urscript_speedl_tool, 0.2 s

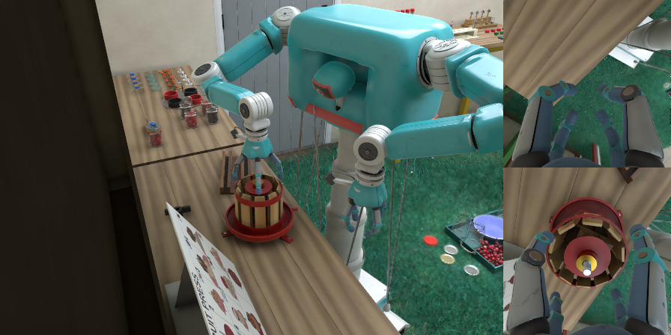R -4 657 998, 0 100 0, 100 0 1, 115, tips 0 -65 125, 76 0 122, 0 64 125, -73 0 124. L 240 645 759, -1 100 -1, -35 0 94, 44, tips 0 29 123, 28 0 123, 0 -29 123, -28 0 123. Base. Camera 1664, -2 53 85, 100 3 0

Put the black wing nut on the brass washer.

speedl(in_tool([0.000, 0.000, 0.000, 0.00, 0.00, 0.00]), a=5) # right
rq_move(0) # right
set_thumb([0.000, -0.016, -0.005]) # right
set_index([0.000, 0.000, 0.000]) # right
set_middle([0.000, 0.021, -0.006]) # right
set_ring([0.000, 0.000, 0.000]) # right
speedl(in_tool([0.000, 0.000, 0.000, 0.00, 0.00, 0.00]), a=5) # left
rq_move(166) # left
set_thumb([0.000, 0.000, 0.000]) # left
set_index([0.000, 0.000, 0.000]) # left
set_middle([0.000, 0.000, 0.000]) # left
set_ring([0.000, 0.000, 0.000]) # left
set_base([0.000, 0.000, 0.00])
